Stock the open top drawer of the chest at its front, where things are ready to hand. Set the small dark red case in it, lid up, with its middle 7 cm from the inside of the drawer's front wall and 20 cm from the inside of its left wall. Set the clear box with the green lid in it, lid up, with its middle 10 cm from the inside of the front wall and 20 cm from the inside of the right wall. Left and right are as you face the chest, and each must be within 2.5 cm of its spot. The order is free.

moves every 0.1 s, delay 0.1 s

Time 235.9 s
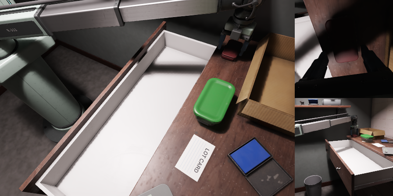C558 R573646390500600500585500448078e548591392

R500516500
R500510499
hold
R500500500
R500500500500500500479
R500500500
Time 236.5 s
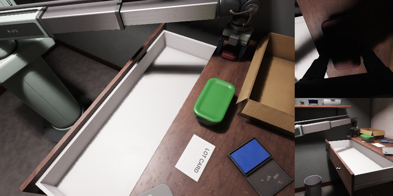C558 R573652390500600500585500448078e548596392

hold
hold
hold
hold
R500498500
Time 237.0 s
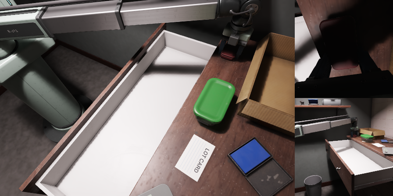C558 R573652390500600500585500448060e548596392

R499492501
R496485503
R489480506
R483479509
R483482509
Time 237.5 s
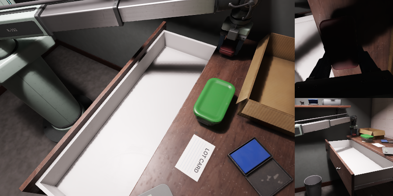C558 R570645392500600500585500448060e546591394

R488487507
R493493504
hold
hold
hold
R489500498500500500490
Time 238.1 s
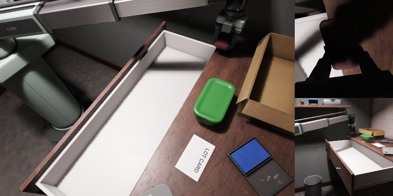C558 R565641394500600500585500448060e541586397

R475500496500500500490
R461499493500500500490
R453500492
R448501491
R447503492
